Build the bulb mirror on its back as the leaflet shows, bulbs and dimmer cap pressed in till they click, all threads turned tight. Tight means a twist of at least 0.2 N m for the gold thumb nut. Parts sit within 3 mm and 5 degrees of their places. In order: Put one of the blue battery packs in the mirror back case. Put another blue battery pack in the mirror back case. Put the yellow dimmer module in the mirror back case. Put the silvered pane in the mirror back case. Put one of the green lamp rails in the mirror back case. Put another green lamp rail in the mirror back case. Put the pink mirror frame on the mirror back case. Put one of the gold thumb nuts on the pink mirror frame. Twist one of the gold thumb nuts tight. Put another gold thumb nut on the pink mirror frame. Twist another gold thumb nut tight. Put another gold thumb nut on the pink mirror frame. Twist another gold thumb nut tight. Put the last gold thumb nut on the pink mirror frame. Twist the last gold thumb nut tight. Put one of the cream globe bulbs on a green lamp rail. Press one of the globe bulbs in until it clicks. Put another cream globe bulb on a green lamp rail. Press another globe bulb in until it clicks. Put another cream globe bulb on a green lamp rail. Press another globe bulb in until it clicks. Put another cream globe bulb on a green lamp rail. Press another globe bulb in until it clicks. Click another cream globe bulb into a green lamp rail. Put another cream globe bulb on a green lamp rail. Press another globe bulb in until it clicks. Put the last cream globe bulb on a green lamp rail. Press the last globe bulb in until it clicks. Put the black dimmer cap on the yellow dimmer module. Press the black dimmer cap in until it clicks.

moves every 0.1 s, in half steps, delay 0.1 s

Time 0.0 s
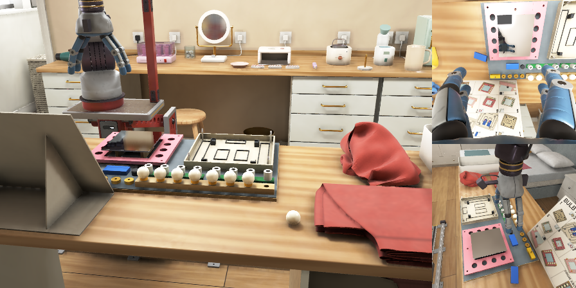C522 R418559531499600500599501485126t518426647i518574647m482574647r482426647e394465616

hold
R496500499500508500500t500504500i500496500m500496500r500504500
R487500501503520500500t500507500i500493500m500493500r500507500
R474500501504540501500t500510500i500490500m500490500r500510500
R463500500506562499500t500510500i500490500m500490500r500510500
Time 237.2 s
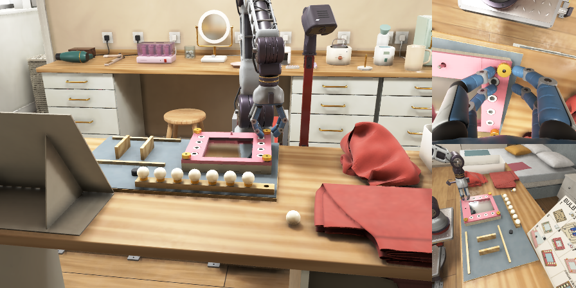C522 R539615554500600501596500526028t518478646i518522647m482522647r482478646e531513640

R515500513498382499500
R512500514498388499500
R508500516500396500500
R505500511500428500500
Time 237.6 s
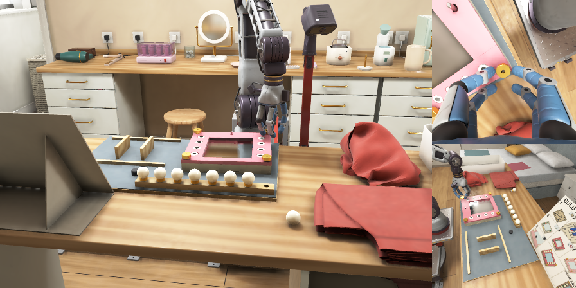C522 R542615556500600500552500585028t518478646i518522647m482522647r482478646e529514642

R501500506500468500500
hold
R500500500
Ri500499500m500499500
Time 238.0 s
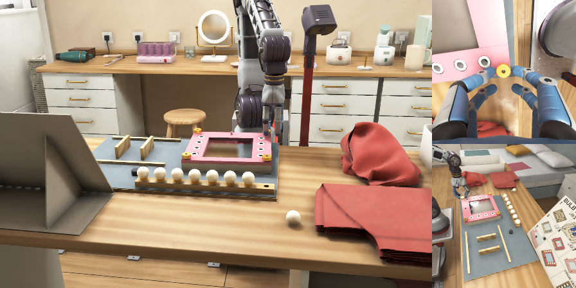C522 R542615558500600500522500598028t518478646i518522647m482522647r482478646e529514643

Rt500504500i500495500m500496500r500504500
R500500500500502500500m500495500r500505500
R500500500500506500500t500504500i500495500m500495500
R500500497500514500500i500496500m500495500r500505500
R497500493501546498500t500504499i500493498m500495498r500505498
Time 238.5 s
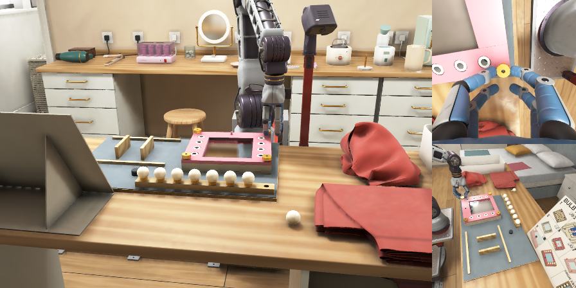C522 R542615557500600500525500597021t518481647i518518647m482517647r482483646e529514643

R494502488501586498500t500509496i500486494m500488495r500512495
R489502485500610500500t500514494i500480491m500483492r500517492
R486500485500616503500m500486494r500513494
R484500488502616501500t500514495i500480491r500509496
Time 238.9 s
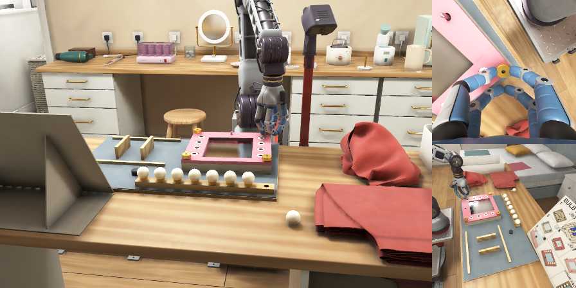C522 R540615555500600501584500554018t518483646i518517646m482506642r482494642e530513640

R480500493500616500500r500508497
R480500498500616500500
R482500502500616500500
R481500506502618501500
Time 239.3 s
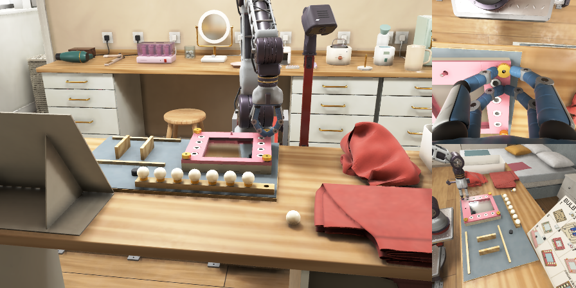C522 R536615554501600501596500471018t518483646i518517646m482506642r482494642e532513640

R483500510502618501500
R486498512500616503500
R488498516499616502500
R492500519500616500500
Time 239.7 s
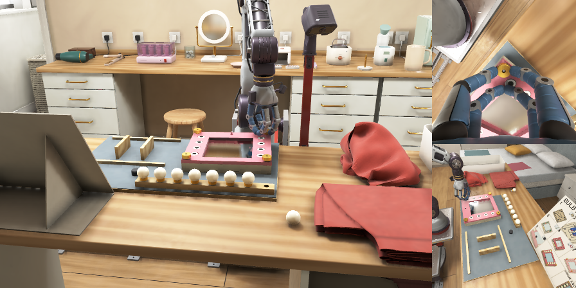C522 R534615556500600501549501413018t518483646i518517646m482506642r482494642e533514642

R496500519500616500500
R500500520502616501500
R504500518502618501500
R509500519501618498500
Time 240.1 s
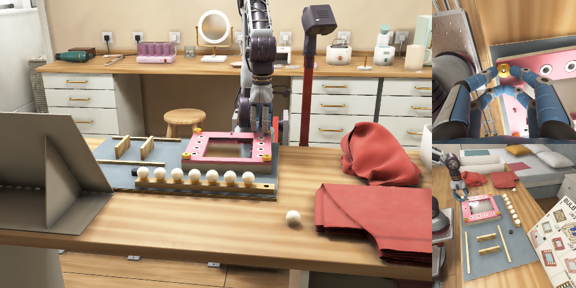C522 R533615560500600501465500406018t518483646i518517646m482506642r482494642e533515647

R511500515500616500500
R513500512500614500500
R516500509500614500500
R518500506501612498500
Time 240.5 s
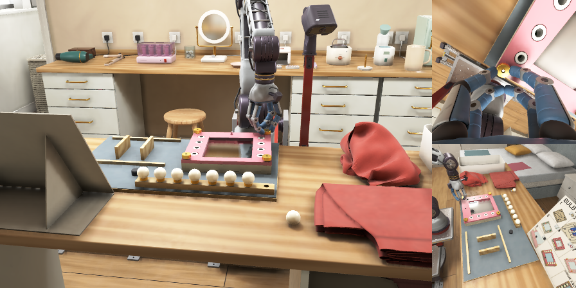C522 R536615563500600500406500465018t518483646i518516646m482506642r482494642e532516650

R519498501503612500500
R518500498502612501500
R516500494500614500500
R516500492500614500500
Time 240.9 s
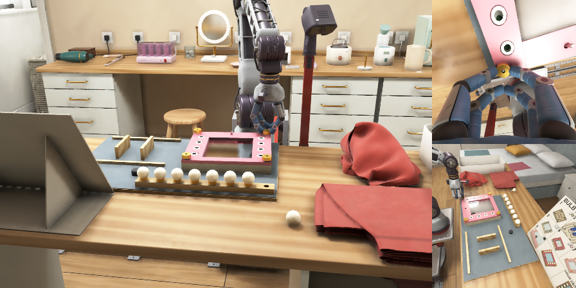C522 R540615563500600500411499546018t518482646i518516646m482506642r482494642e529516649

R514500488500608500500
R507500490500580500500
R504500495500540500500
hold
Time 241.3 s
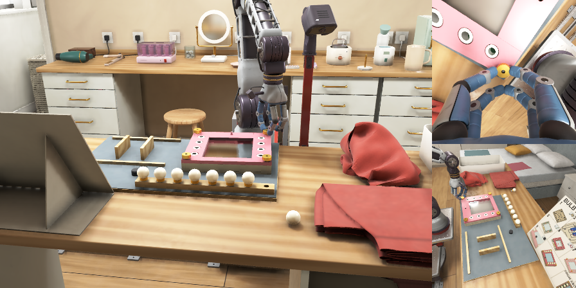C522 R542615560500600500461500592018t518483646i518516646m482506642r482494642e528515646

hold
hold
R499500502500494500500t500507497i500490496m500496498r500504498
R499500504500482500500t500499500i500499500m500499500r500501500
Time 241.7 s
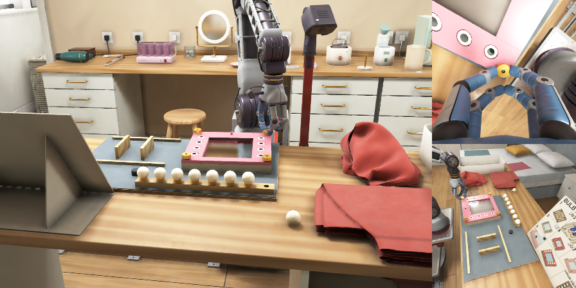C522 R542615560500600500460500591018t518482646i518516646m482506642r482494642e528515647

R496500509500444500500i500501500m500501500r500499500
R491500513500404500500
R486500512500386500500t500500499i500501500m500501500r500499500
R483500510500384500500t500499500i500501500m500501500r500499500
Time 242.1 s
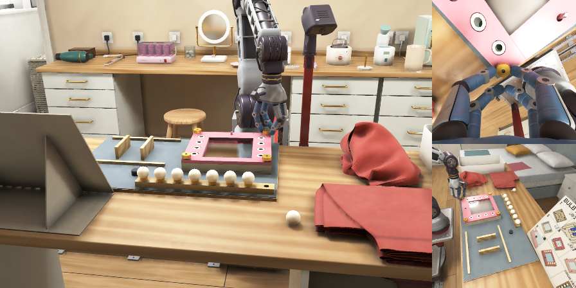C522 R541615562500600500421500561022t518480647i518518646m482507643r482493643e528516649

R482500504500386500500t500497500i500503500m500503500r500496500
R481498499500386500500m500503500r500497500
R481498496500386500500m500507501r500493501
R482500494500386500500t500501500m500509503r500491503
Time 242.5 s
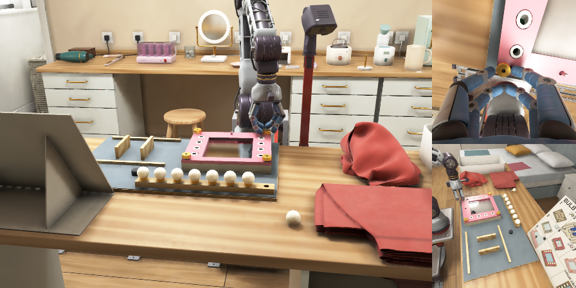C522 R536615563500600501404500471028t518477647i518521647m482511643r482489643e531516650

R484500491500386500500t500501500m500509503r500491503
R488500486500386500500m500507502r500493502
R490500483498384499500m500505501r500495501
R493502483498382499500m500503501r500497501
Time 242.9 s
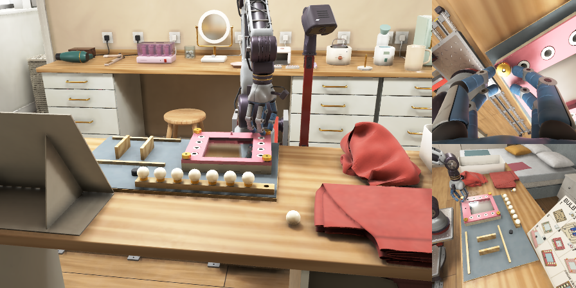C522 R534615561500600501449501414027t518478647i518521647m482519646r482481646e533516648

R497500480499382502500
R501500481499380502500
R506500482500380500500
R510500483500380500500
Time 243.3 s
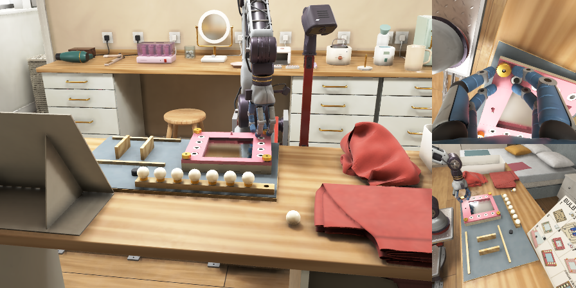C522 R533615557500600500535501406027t518478647i518521647m482522647r482478647e533514644

R513500485500380500500
R515500489498382499500
R517500493498382499500
R520500497500380500500
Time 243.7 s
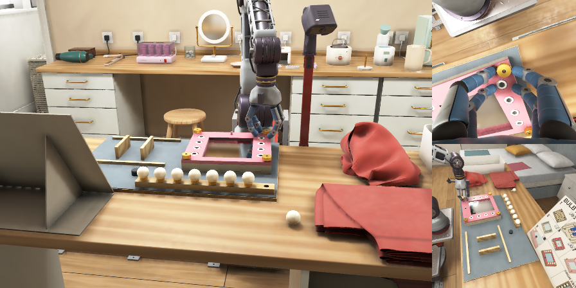C522 R536615554500600500594500467027t518478647i518521647m482522647r482478647e532513640

R519500501500380500500
R518500506500380500500
R517500510500382500500
R515500513500382500500
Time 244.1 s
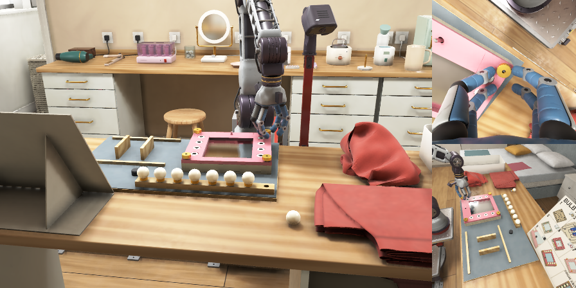C522 R541615555499600501578500562027t518478647i518521647m482522647r482478647e530514640

R511500515500384500500
R508500516501390498500
R503500512501422498500
R501500506498466499500
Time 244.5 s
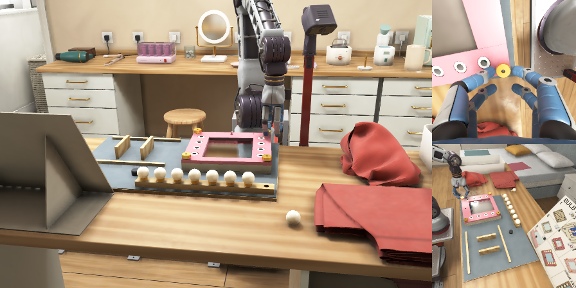C522 R542615558500600501515499599027t518478647i518521647m482522647r482478647e529514643

R499500502500492500500
R500500500
hold
Rt500504500i500496500m500496500r500504500
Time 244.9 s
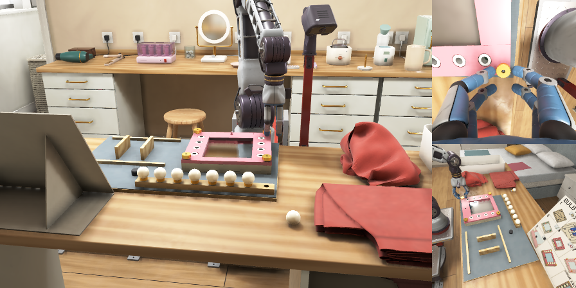C522 R542615558500600501511499599027t518478647i518521647m482522647r482478647e528514643

R500500500500502500500t500507500i500493500m500493500r500507500
R500500500500504500500t500510500i500490500m500490500r500510500
R500500500500506500500t500503498i500495498m500495498r500505498
R500500497500512500500t500513493i500481491m500483491r500517491
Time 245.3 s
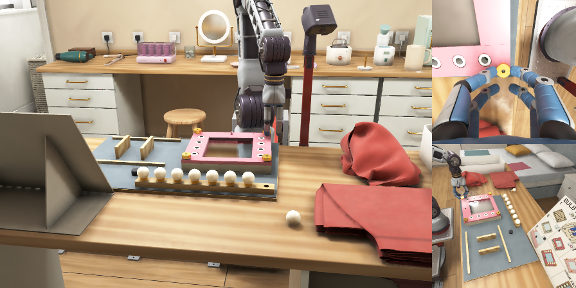C522 R542615558500600501514499599019t518482648i518517647m482514646r482486646e529514643

R500502497500520500500t500523487i500468481m500472483r500528483
R499500492500546500500t500527486i500464479m500471482r500529482
R495498486500582500500t500528486i500463478r500524485
R491498486500606500500i500464479m500476486r500524486
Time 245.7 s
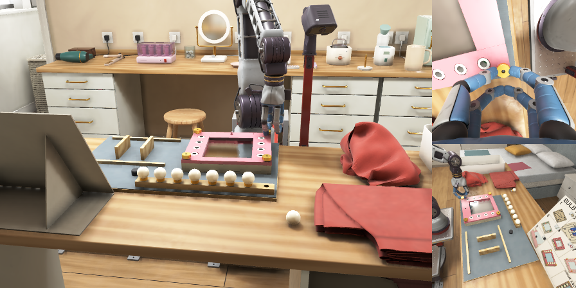C522 R542615557500600501539499592017t518483646i518516646m482505641r482495641e529514642

R488498486500612500500
R485498489500612500500
R483498493502612501500
R482498494502612501500
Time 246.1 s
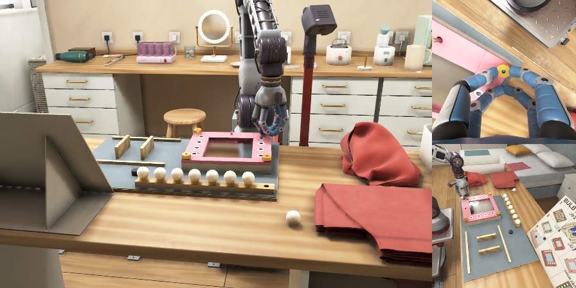C522 R539615554500600501597499524016t518484646i518516646m482505641r482495641e531513640

R481498499502614501500
R480498503500614500500
R483498507500612500500
R485498511502612501500t501526487i500463478
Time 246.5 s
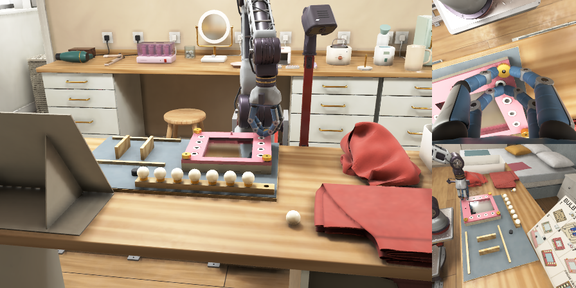C522 R535616554501600500588500452016t518484646i518517646m482505641r482495641e532513640

R488498513502612501500
R489498515502612501500
R493498517502612501500
R497498518500612500500
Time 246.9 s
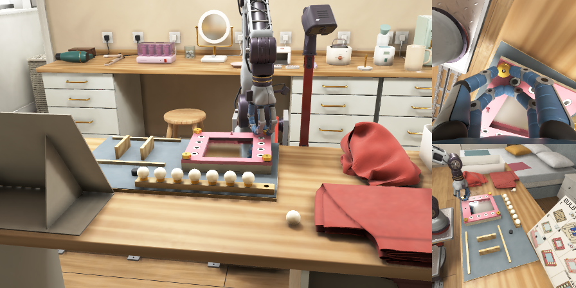C522 R533616557500600501524501403016t519484646i518516646m482505641r482495641e533514643

R502498518500612500500
R504498518500612500500
R508498516502612501500
R511498513500598500500
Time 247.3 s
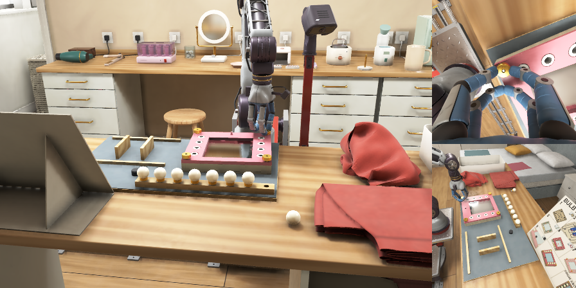C522 R534615561500600500444500417016t519484646i518516646m482505641r482495641e533516648

R509498509501572498500
R505498504501542498500
R502498501500518500500
hold
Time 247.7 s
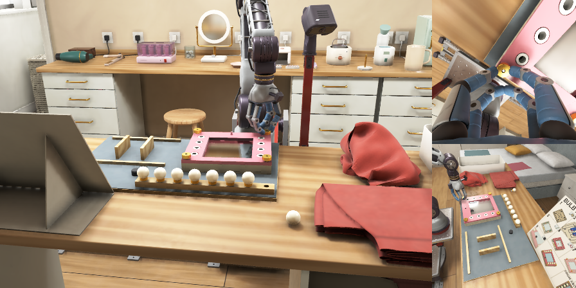C522 R535615563500600501413500450016t519483646i518516646m482505641r482495641e532516650

hold
R508498503500540500500
R514498505500580500500
R515498503500580500500
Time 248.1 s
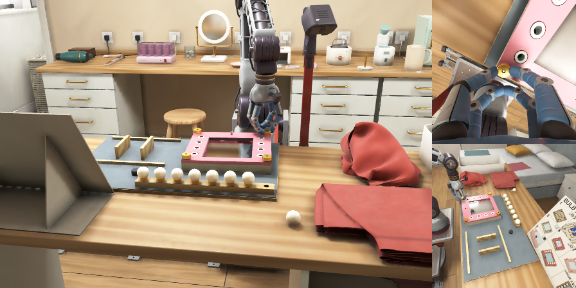C522 R536616563500600501405500469016t518484646i518516646m482505641r482495641e531516650

R512498501500562500500
R506498502500534500500
R502498501498512499500
hold
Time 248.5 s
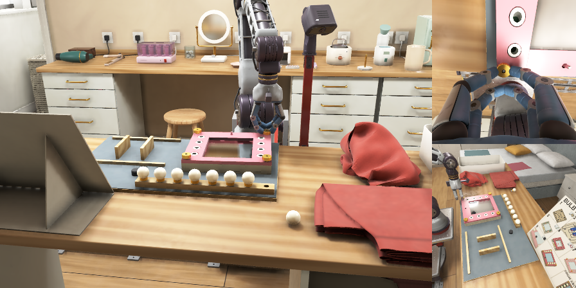C522 R538616563500600500400500506016t518484646i518516646m482505641r482495641e530516650

hold
R503498500500518500500
R506498499500534500500
R506498499500532500500
